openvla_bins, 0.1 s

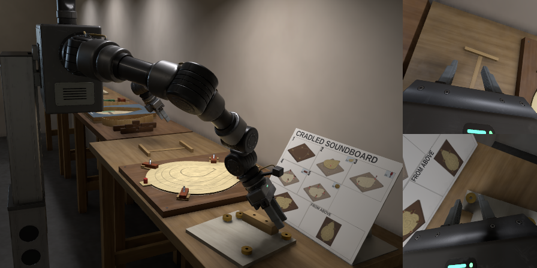R 228 250 1148, 55 83 1, -34 23 -91, 39. L -184 -80 1995, 49 71 51, 52 23 -82, 56. Base. Camera 593, 4 -97 -26

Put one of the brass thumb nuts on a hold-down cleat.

129 130 128 128 128 128 90 128 128 128 128 128 128 129 128 128 128
